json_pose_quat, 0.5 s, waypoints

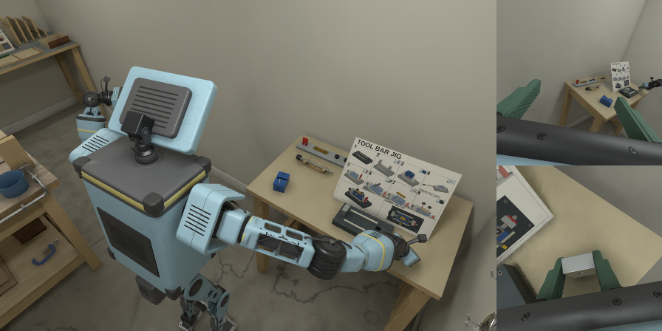R 431 -817 50, 54 -44 -72, -63 -78 0, 40. L 363 434 423, 68 -72 -9, -73 -69 -1, 110. Base. Camera -399 -657 1125, 60 41 -69, 53 -85 -5
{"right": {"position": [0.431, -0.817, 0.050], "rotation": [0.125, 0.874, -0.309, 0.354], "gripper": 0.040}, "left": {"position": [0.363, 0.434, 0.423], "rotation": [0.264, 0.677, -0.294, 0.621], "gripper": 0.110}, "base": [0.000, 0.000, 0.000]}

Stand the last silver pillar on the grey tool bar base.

{"right": {"position": [0.435, -0.807, 0.073], "rotation": [0.139, 0.862, -0.342, 0.347], "gripper": 0.030}}
